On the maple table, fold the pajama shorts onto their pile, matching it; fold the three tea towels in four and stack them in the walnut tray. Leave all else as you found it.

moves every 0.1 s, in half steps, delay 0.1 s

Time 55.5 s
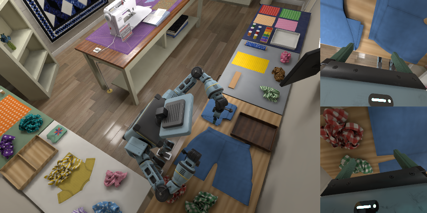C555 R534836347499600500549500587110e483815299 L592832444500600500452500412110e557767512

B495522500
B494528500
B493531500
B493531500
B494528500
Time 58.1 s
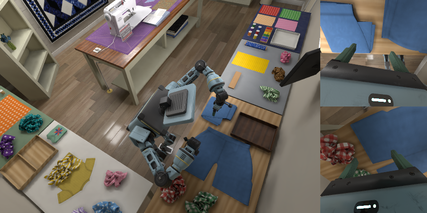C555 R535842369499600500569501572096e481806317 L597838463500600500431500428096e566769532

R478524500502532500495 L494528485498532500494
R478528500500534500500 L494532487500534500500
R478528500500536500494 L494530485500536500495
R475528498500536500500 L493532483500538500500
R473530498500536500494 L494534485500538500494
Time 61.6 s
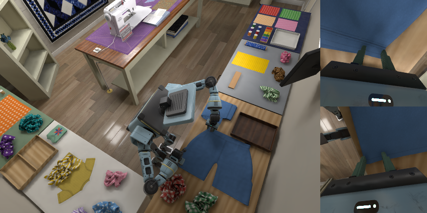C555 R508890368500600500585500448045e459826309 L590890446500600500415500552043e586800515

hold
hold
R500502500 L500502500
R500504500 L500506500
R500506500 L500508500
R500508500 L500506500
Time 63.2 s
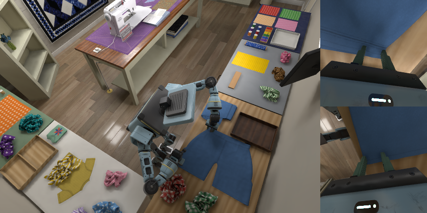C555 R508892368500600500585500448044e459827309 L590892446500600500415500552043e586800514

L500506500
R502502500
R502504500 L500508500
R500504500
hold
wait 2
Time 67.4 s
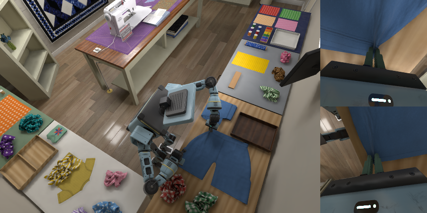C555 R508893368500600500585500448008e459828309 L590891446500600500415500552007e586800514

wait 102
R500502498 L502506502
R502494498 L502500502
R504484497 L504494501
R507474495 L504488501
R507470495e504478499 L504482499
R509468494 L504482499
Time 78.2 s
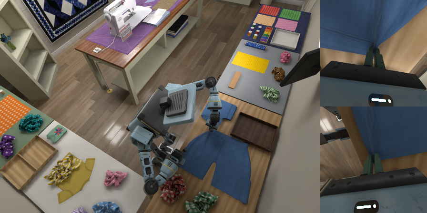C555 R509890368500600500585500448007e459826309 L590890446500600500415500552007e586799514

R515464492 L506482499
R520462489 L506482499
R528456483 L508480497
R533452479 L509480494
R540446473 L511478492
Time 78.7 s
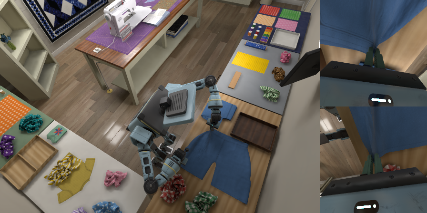C555 R515878364500600500585500448007e461819309 L592884445500600500415500552007e585797515

R546444470 L513478490
R550442470 L513476490
R552440469e523470506 L513478492
R552442467e521468507 L513480492
R552444467 L515480492
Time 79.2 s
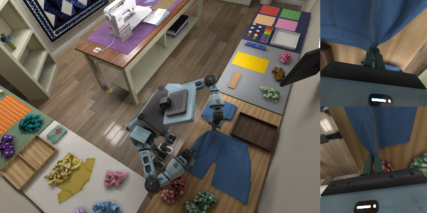C555 R528862356500600501585501448007e466812310 L595878443500600500415500552007e585794513

R550448470 L515480490
R544456473498500500500 L511484492
R539460476 L509484493
R531466481 L507488495
R522476486 L508492497
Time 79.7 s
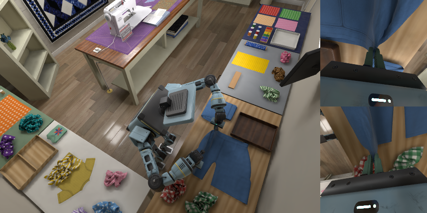C555 R539850349500600500585500448007e472808312 L598874441500600500415500552007e584793512

R515486490 L506496497
R507492495
hold
hold
hold
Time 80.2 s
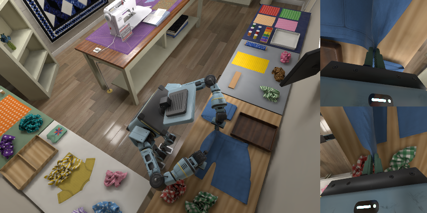C555 R542847347500600500585500448007e474806314 L599873440500600500414500552007e584792511

hold
hold
hold
hold
hold
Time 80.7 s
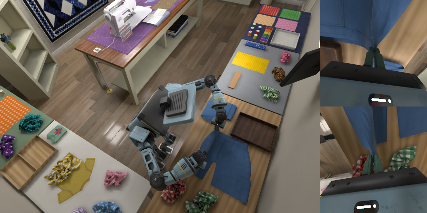C555 R542847347500600500585500448007e474806314 L599873440500600500415500552007e584792511

hold
R500500500
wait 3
B501500500
B508500500
B521500500
B536500500
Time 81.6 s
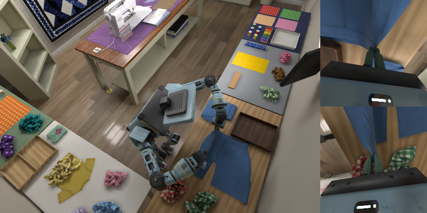C555 R543846347500600500585500448007e475806313 L599872440500600500415500552007e585792511

B548500500
B556500500
B560500500
B561500500
B559500500
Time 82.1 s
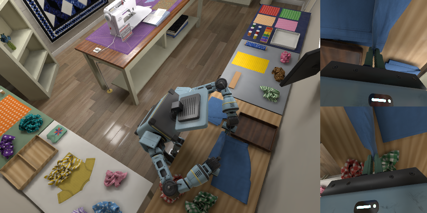C555 R566847334500600500585500448007e497806301 L622873427500600500415500552007e608792498

B553500500
B544500500
B531500500
B517500500
hold
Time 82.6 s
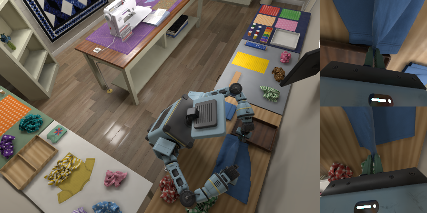C555 R590847321499600500585501448007e522806287 L647873414499600500415499552007e632792485

hold
hold
hold
hold
hold
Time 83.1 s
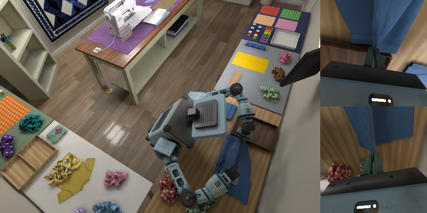C555 R590847321500600500585500448007e521806287 L646873414500600500415500552007e632792485

hold
hold
hold
R511510492 L504502497
R526522484 L505506495e504512499
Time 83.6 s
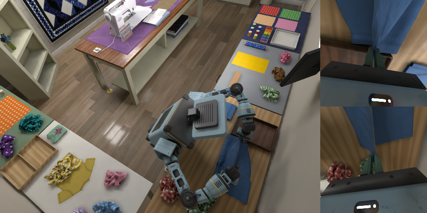C555 R591847320500600500585500448007e522806287 L647873414500600500415500552007e632793485

R542536473 L511510492e508524497
R557550465 L515514490e507522493
R566560459 L516518487e506518487
R570566456 L518518487
R564564459 L517518489
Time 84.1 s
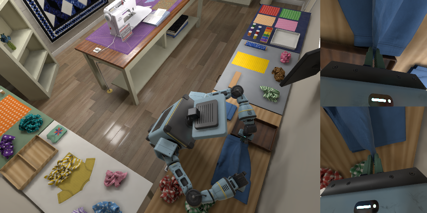C555 R604859312499600500585501448007e529811290 L650876411500600500415500552007e633797483

R555562465 L513520492
R546560470 L509522493
R541560475499500496500 L507524495
R537560478497500494500 L507526495
R535562478 L507526495
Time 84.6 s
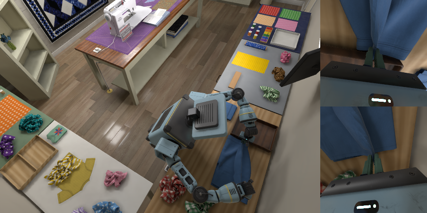C555 R617876304501600500585499448007e539819296 L653882409500600500414500552007e634800479

R531558481497500496500 L505526495
R526552484497500494500 L504524497
R518540487 L504518497
R511526490497500496500 L502512500
R505512495 L500508500
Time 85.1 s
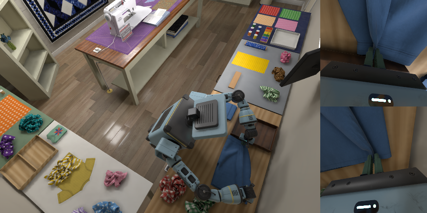C555 R624890299504600498585495448007e545826301 L654888408500600500415500552007e635804476

hold
hold
hold
R504500497500502500505 L504502499500502498505
R507500495500500500527 L508500497499502496528
R511500494500500498500 L511500494497500494500
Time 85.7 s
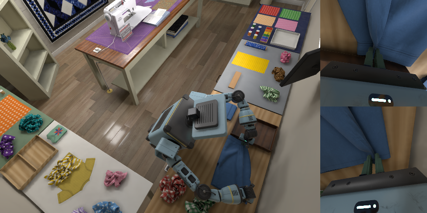C555 R625890299504600497585495447019e545827301 L655889408501600500415501553018e635804476

R513498494500500498520 L513498492495500493521
R515498492500500498500 L517498489495500493500
R517498491498500498500 L518498489495500493500
R518498489497500496500 L520498487494500491500
R522498488497500496500 L522498486494500489500
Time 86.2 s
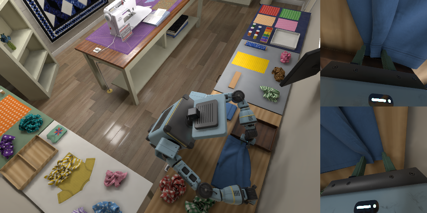C555 R629890296506600496585493448046e549827304 L659888405507600495415509552046e635804476

R526498486497500494500 L524498484494500489500
R530500483497500492500 L528500483494500489500e503510495
R530500483497500492500 L528500483494500489500e504516499
R528500483495500493500 L526498484494500489500
R524498486495500493500 L522496486494500489500
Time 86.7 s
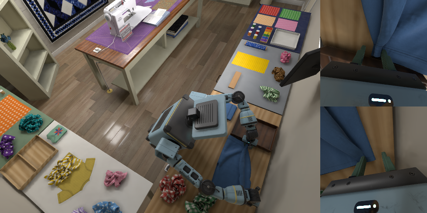C555 R636890293512599494584487448046e554827309 L666888401518598490417520551046e635806475

R518496489497500494500 L518494489494500491500
R514490496497500494500 L513490492495500495500e501508504
R508480499 L509482493497500494500e501506506
R506470501497500496500 L505474495e499492506
R507466503497500496500 L503468495499500496500
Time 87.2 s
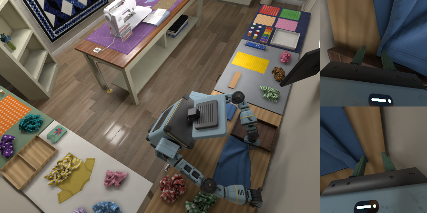C555 R640886291516598491584481448046e555825310 L669885398524596487418528551046e635805475

R504468501 L503470495
R502476502500500498500 L502480498
R502488502 L502488500498500500500
hold
L500500500500500500500
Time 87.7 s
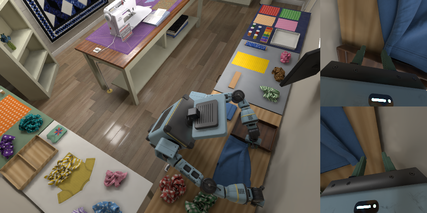C555 R641880291518598490583479449046e554822309 L670879398526596486419529550046e635803476

hold
hold
hold
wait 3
R500500500500500500503
R498498502500498500500 L498494502
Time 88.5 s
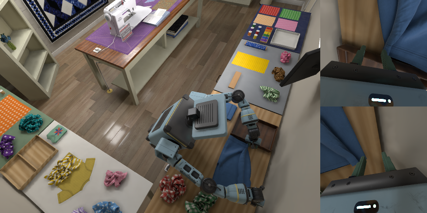C555 R641880291518598490583479449048e554822309 L670879398526596486419529550046e635803476

R497494505500494502505 L498488502500498500500
R493490509498490502500 L497478505
R490486516498486502507 L497470505498496500503
R487482520497482505500 L495464507498496500500
R485480523497478507508 L493462509498496500500
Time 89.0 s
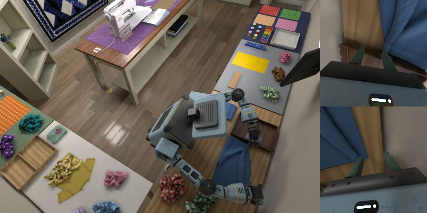C555 R639878294517598490588480456060e553821307 L669874399526596486417529548049e634800477

R484482527499474506500 L494460511500496500500
R482482527499474506507 L494462511500494502500
R482482527499474506500 L494466511498494502500
R484484529497472507505 L494474511498494500500
R485488531497472505500 L494480513498494500500
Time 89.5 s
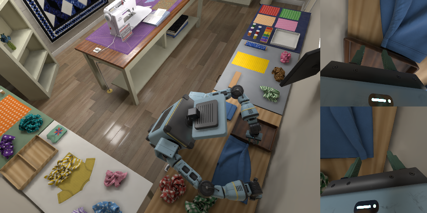C555 R634872302513599492597485482080e549818304 L667863402526596486415530543049e633795482

R484494529499474504504 L494484515
R486498529499474506500 L495484517500494502500
R489500532499472506504 L493486517498494502500
R488502536499472504500 L493486521498492502500
R486504537499470504504 L494486525498492502500
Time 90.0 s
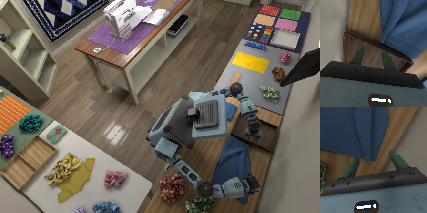C555 R631872309511599494599489505088e548817303 L666859406525596486412529539049e632793486

R486504539499468506500 L492486526498492502500
R487504543499466506503 L492488528498492502500
R487506547499464506500 L493486530498492500500e493500532
R487506547501464506504 L491488532498492502500e493504533
R487506547501464506500 L491488532498490502500
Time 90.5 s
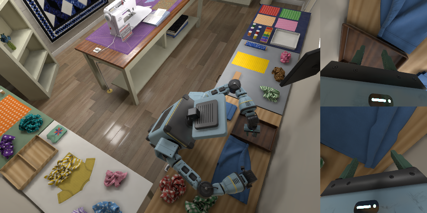C555 R627873321508600495593495536099e548818303 L663855414525596486409528531049e630792494

R487508547501464506503 L493488532498490502500
R487510549501464506500 L493488533498492502500
R489508548501464504503e509496509 L493490535498492502500
R491508544499464504500 L493490535498490502500
R490508542501466504500 L491490534498490502500
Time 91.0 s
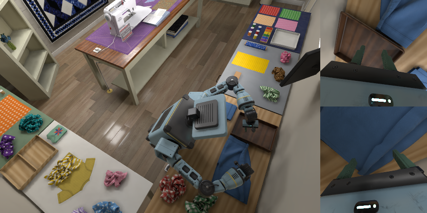C555 R624875335504600498574499568105e551818305 L661852424524596486406527522049e626792505

R490510542501468504500 L491490532498492502500
R490510540501470504504 L493492532500492502500
R492510538501472504500 L495492531500492502500
R493510533502474502500 L495492531498492502500
R494510527502478502500 L495492529498492502500
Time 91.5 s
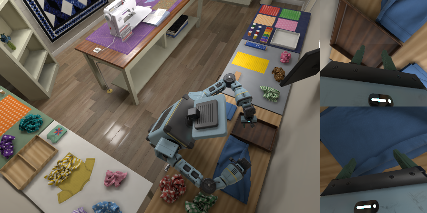C555 R622878344501600499554500584109e553819308 L660850431524596487404525515049e624792511

R494510523500482502500 L492494528498492502500
R495510519500484502500 L494494523498494502500
R496512515500486500500 L496494523498494500500
R498512511500490500500 L497496521500494500500
R497514507500492500500 L497496519500496502500
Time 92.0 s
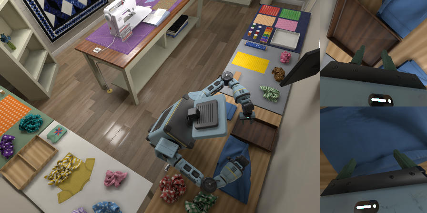C555 R621881350500600500540500592109e554820309 L658848438523596487403525508049e620794518

R499518504500494500500 L498496514500496502500
R499520504500494500500 L498498512
R501520504500494500500 L499498508500498500500
R501520504500496500500 L499498504
R499518504500496500500 L498500502
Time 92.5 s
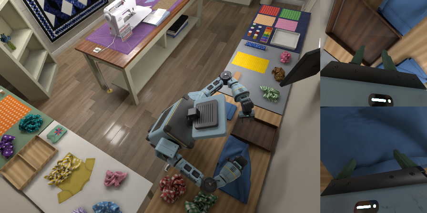C555 R620886351500600500535500594109e555823310 L657848442523597487403524506049e619795521

R498516502
R498512502500498500500
R500508500
R500504500
hold
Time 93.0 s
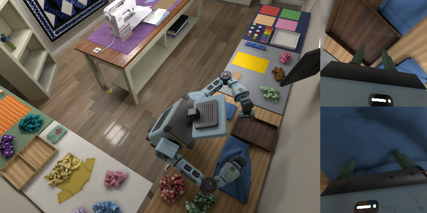C555 R620889351500600500533500594109e555825310 L657848442523597488403524506049e619795521

hold
R500504500
R500508500
R500510500
R500508500
hold
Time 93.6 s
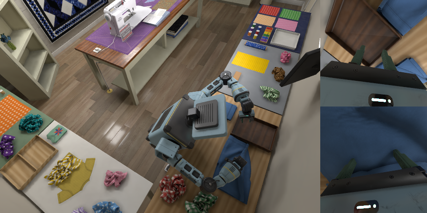C555 R620890351500600500533500594109e555826310 L657848442523597488403524506049e619795521

hold
hold
R500502500
R500504500
R500506500
hold
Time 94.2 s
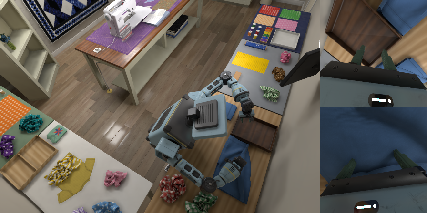C555 R620891351500600500533500594109e555826311 L657848442523597488403524506049e619795521

R500504500
hold
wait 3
R500504500
hold
R500504500
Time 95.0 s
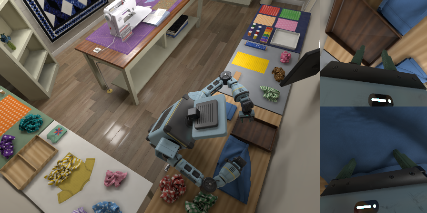C555 R620892351500600500533500594109e555827311 L657848442523597488403524506049e619795521

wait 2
R502502500
R502498500
R504496499
R506494497
R510496496
R511498494
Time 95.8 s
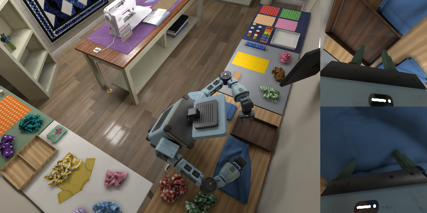C555 R621891351500600500533500594109e555826311 L657848442523597488403524506049e619795521

R517500493
R523500490
R527500490500502500500
R531500489
R533500489500502500500
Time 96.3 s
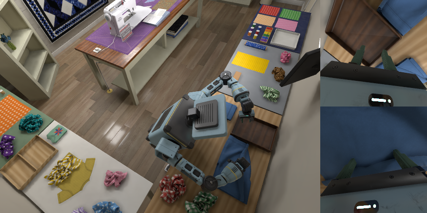C555 R626891349500600500534500594109e558826314 L657848442523597488403524506049e619795521

R532500487
R531502489500504500500
R531502489
R531500489500502498500
R530498487499502496500
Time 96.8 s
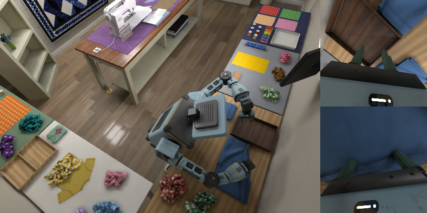C555 R634891346499600500536500593109e562827320 L657848442523597488403524506049e619795521

R530500485497504494500
R532500487497504494500
R532500487497504492500
R532500487495504493500
R528500487495504493500
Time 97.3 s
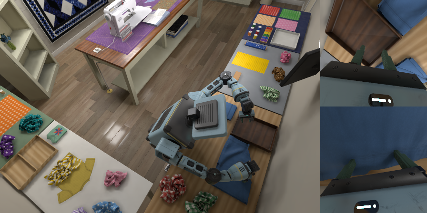C555 R643891342505600498539500592109e566827328 L657848442523597488403524506049e619795521

R525498490497502492500
R519498491
R513500494497502496500
hold
hold
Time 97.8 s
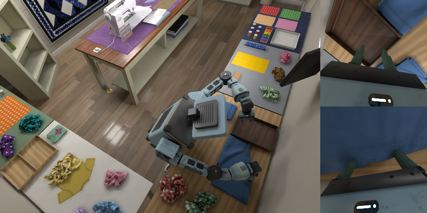C555 R649891340509599495541501591109e568827331 L657848442523597488403524506049e619795521

hold
hold
hold
L503500504500498500500
L503498508500496500500
L504498514500492500500
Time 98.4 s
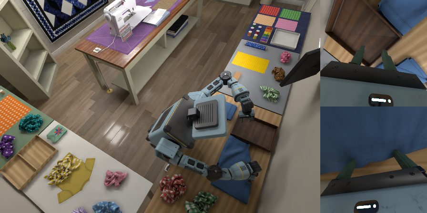C555 R649891340509599495541501591109e568827331 L658847443523597488403524504049e618795521

L503498518500490500500
L503498522498490500500
L506498523498488500500e486496516
L507498529498484500500e484494517
L505496532498482500500e485500519
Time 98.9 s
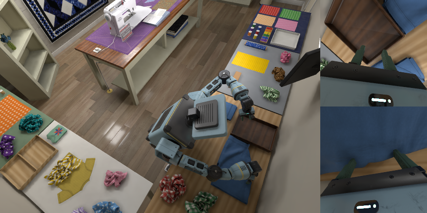C555 R649891340509599495541501591109e568827331 L659847448524597489403523495049e616796524

L504498536498482500500e483504521
L504500538498480500500e479500524
L504500538496478501500e479504524
L502500540496476501500e478506526
L498504541494474503500e478510526
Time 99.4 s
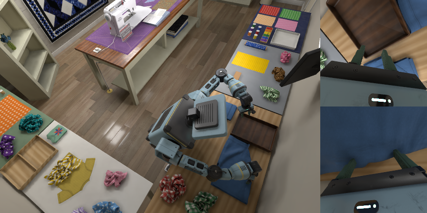C555 R649891340509599495541501591109e568827331 L660847458525596491406522476049e611796531

L496508541493474505500e478516526
L496510539493474505500e478520526
L495512535493472505500e478522526
L493514532491472506500e477520524
L490516528489472506500e477526524
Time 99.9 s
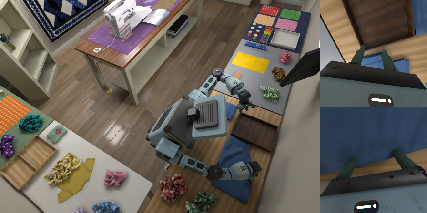C555 R649891340509599495541501591109e568827331 L659849468523597490414516451049e605801538

L487518522489472508500e481532521
L486524514487474510500e484534517
L485526508487476510500e484538517
L484526501485476510500e489542510
L480526491486478512500
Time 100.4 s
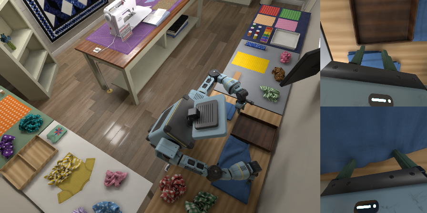C555 R649891340509599495541501591109e568827331 L655855472519597484428502431049e600810543

L481528483486480512500
Re500500500 L480528475486480512500e502550498
L479526467486482512500e505554495
L477522457486486514500
L476522451486488514500e517548481
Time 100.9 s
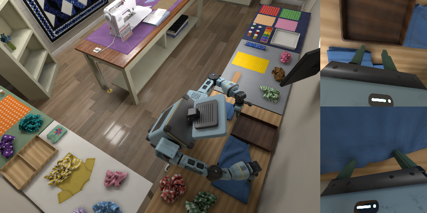C555 R649891340509599495541501591109e568827331 L650862466511596473443484420049e600822543

L477516443488490514500e523542478
L474514439490492514500e526536474
L474508437492494511500e529532469
L471506434492496511500e531530465
L471502432494498511500e534522462
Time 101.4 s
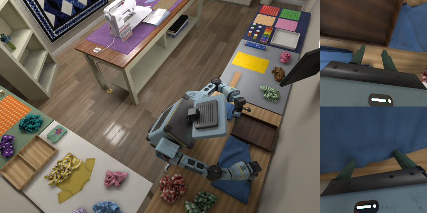C555 R649891340509599495541501591109e568826331 L643866450502594465452470418049e606833537

L469498434495500509500e536516458
L468496436497502509500e537508456
L466494439501502506500e537502456
L466492441503502504500e537496456
L467492445503502504500e537490452
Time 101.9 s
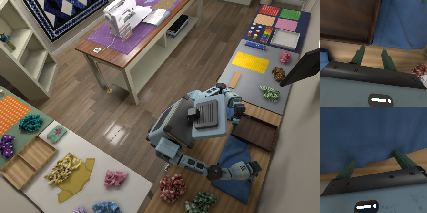C555 R649891340509599495541501591109e568827331 L634865432495593463454465418049e616837525

L467490448504502501500e535486454
L468490454506504499500e533482454
L469490460508504499500e531476455
L472490466508502497500e528472457
L475490470509502494500e526470457
